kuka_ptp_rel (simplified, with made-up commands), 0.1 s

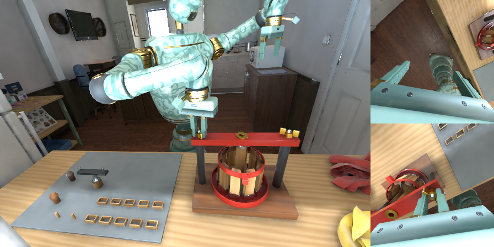R joints 83 49 -72 101 -140 125 69, 480 -260 258, 0 0 -100, -89 -46 0, 21. L joints 138 53 -109 111 158 -118 95, 399 256 427, 0 0 -100, 0 -100 0, 110. Torso joints 376. Base. Camera 840 -555 543, -73 49 -47, 59 80 -9

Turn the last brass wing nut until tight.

R: PTP_REL {A1 0.07, A2 -0.17, A3 -0.10, A4 -0.25, A5 -0.01, A6 0.00, A7 -0.16}
R: GRIP(36.9)
L: PTP_REL {A1 -0.08, A2 0.00, A3 0.00, A4 -0.10, A5 -0.04, A6 -0.01, A7 -0.09}
